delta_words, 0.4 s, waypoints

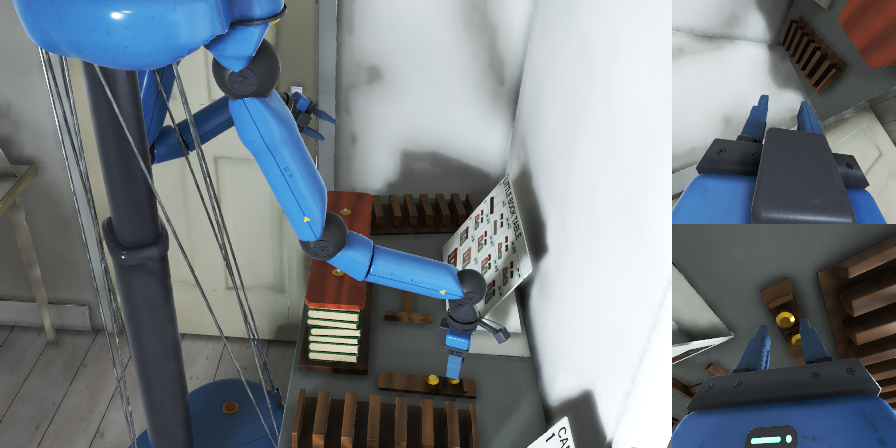R 284 1138 1111, 0 100 0, -33 0 -94, 43. L -16 842 1674, 74 58 35, -52 82 -25, 43. Base. Camera 1209, 1 57 82, 100 -2 0

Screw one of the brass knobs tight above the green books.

R down 46 near 1 tipaway 0 L near 1 B500500500
